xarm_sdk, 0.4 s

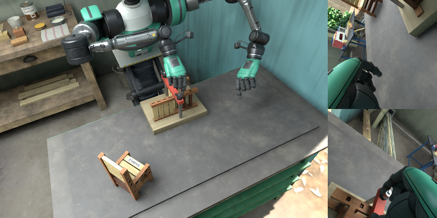R 485 25 207, 1 1 -100, 100 -8 1, 25, tips 15 17 124, 15 71 125, 6 43 74, -10 41 66, -21 39 59. L 590 295 142, 36 10 -93, -27 96 0, 55, tips 15 0 125, 15 -94 126, 6 -44 74, -10 -41 66, -21 -39 59. Base. Camera 1121 -271 843, -64 21 -74, 40 91 -9
right.set_servo_cartesian([485.2, 25.0, 206.9, 179.4, -0.6, 85.7])
right.set_gripper_position(222)
right.move_thumb(15.1, 17.0, 124.3)
right.move_index(15.4, 70.7, 125.0)
right.move_middle(5.9, 43.4, 73.5)
right.move_ring(-10.2, 40.7, 66.1)
right.move_little(-21.3, 39.4, 59.3)
left.set_servo_cartesian([589.8, 295.1, 141.9, 180.0, 22.0, -164.2])
left.set_gripper_position(483)
left.move_thumb(14.8, 0.5, 124.6)
left.move_index(15.1, -94.3, 125.6)
left.move_middle(6.4, -43.8, 74.0)
left.move_ring(-9.8, -40.7, 66.1)
left.move_little(-21.0, -39.4, 59.3)
base.move(0.0, 0.0, 0.0)

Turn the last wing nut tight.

right.set_servo_cartesian([506.4, 4.7, 205.5, 179.4, -0.7, 85.8])
right.set_gripper_position(242)
right.move_thumb(15.2, 16.5, 124.3)
right.move_index(15.2, 75.7, 125.8)
right.move_middle(5.8, 43.8, 73.5)
right.move_ring(-10.3, 40.7, 66.3)
right.move_little(-21.5, 39.4, 58.6)
left.set_servo_cartesian([590.5, 294.8, 141.6, 180.0, 21.9, -164.3])
left.set_gripper_position(486)
left.move_index(14.8, -93.8, 125.6)
left.move_middle(6.4, -43.8, 74.1)
left.move_ring(-9.8, -40.7, 65.4)
left.move_little(-20.7, -39.4, 59.4)
base.move(0.1, -0.1, 0.0)
